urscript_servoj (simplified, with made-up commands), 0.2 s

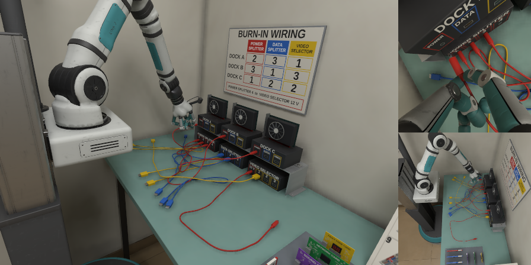R joints -27 29 122 103 -14 100, 572 202 916, 49 -1 -87, -87 -1 -49, 39, tips 0 28 100, 8 -2 147, 16 22 108, -16 22 109, -8 -2 147. Torso joints 713. Base. Camera -43 -704 1305, 56 75 -36, 81 -58 6
servoj([-0.4782, 0.5062, 2.1229, 1.7974, -0.2364, 1.7539])
rq_move(192)
set_thumb([0.000, 0.028, 0.100])
set_index([0.008, -0.002, 0.147])
set_middle([0.016, 0.022, 0.108])
set_ring([-0.016, 0.022, 0.109])
set_little([-0.008, -0.002, 0.147])
set_torso([0.713])
set_base([0.000, 0.000, 0.0000])

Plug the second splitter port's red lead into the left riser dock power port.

servoj([-0.4771, 0.5055, 2.1227, 1.7958, -0.2355, 1.7551])
set_index([-0.012, 0.000, 0.134])
set_little([0.012, 0.000, 0.134])
set_base([0.000, 0.000, 0.0001])
